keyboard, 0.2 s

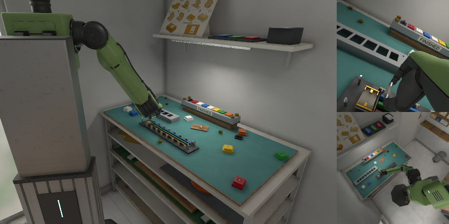R -86 576 1261, -10 99 12, 79 0 61, 20, tips 14 22 124, 15 69 125, 6 45 63, -10 43 55. Base. Camera 1483, 1 40 92, 100 -1 0

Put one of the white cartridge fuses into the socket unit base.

> x15 B -13 0 3.4
